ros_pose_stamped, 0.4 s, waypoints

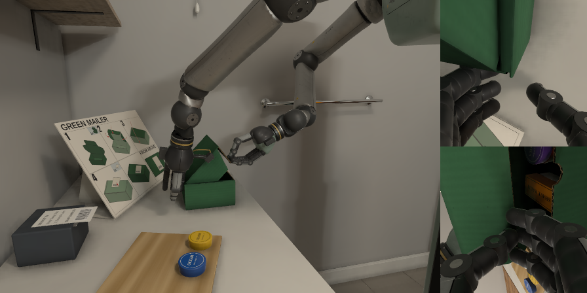R 553 -39 135, 81 37 -45, -42 -17 -89, 0, tips 0 -4 144, 23 2 145, 0 9 148, -23 1 145. L 702 98 66, 26 -16 -95, -36 90 -25, 25, tips 0 22 145, 23 -21 146, 0 -20 147, -23 -21 147. Base. Camera 416 783 355, 21 -95 -22, -98 -21 -2
right_pose: {position: {x: 0.5525, y: -0.0387, z: 0.1354}, orientation: {x: -0.714, y: 0.466, z: -0.279, w: 0.442}}
right_gripper: {position: 0.0000}
right_thumb: {thumb_x: 0.0000, thumb_y: -0.0040, thumb_z: 0.1441}
right_index: {index_x: 0.0230, index_y: 0.0022, index_z: 0.1451}
right_middle: {middle_x: 0.0000, middle_y: 0.0087, middle_z: 0.1480}
right_ring: {ring_x: -0.0230, ring_y: 0.0011, ring_z: 0.1452}
left_pose: {position: {x: 0.7020, y: 0.0981, z: 0.0660}, orientation: {x: -0.198, y: 0.968, z: -0.106, w: 0.114}}
left_gripper: {position: 0.0246}
left_thumb: {thumb_x: 0.0000, thumb_y: 0.0221, thumb_z: 0.1447}
left_index: {index_x: 0.0230, index_y: -0.0206, index_z: 0.1464}
left_middle: {middle_x: 0.0000, middle_y: -0.0202, middle_z: 0.1467}
left_ring: {ring_x: -0.0230, ring_y: -0.0206, ring_z: 0.1470}
base: {forward: 0.0000, left: 0.0000, turn_left: 0.000}

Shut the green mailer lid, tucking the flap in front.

right_pose: {position: {x: 0.5246, y: -0.0521, z: 0.1816}, orientation: {x: -0.742, y: 0.482, z: -0.248, w: 0.394}}
right_thumb: {thumb_x: 0.0000, thumb_y: 0.0051, thumb_z: 0.1400}
right_index: {index_x: 0.0230, index_y: 0.0002, index_z: 0.1441}
right_middle: {middle_x: 0.0000, middle_y: -0.0013, middle_z: 0.1440}
right_ring: {ring_x: -0.0230, ring_y: -0.0009, ring_z: 0.1442}
left_pose: {position: {x: 0.7007, y: 0.0959, z: 0.0656}, orientation: {x: -0.196, y: 0.968, z: -0.106, w: 0.114}}
left_gripper: {position: 0.0251}
left_thumb: {thumb_x: 0.0000, thumb_y: 0.0220, thumb_z: 0.1448}
left_index: {index_x: 0.0230, index_y: -0.0225, index_z: 0.1467}
left_middle: {middle_x: 0.0000, middle_y: -0.0200, middle_z: 0.1469}
left_ring: {ring_x: -0.0230, ring_y: -0.0207, ring_z: 0.1470}
base: {forward: 0.0001, left: 0.0001, turn_left: 0.000}
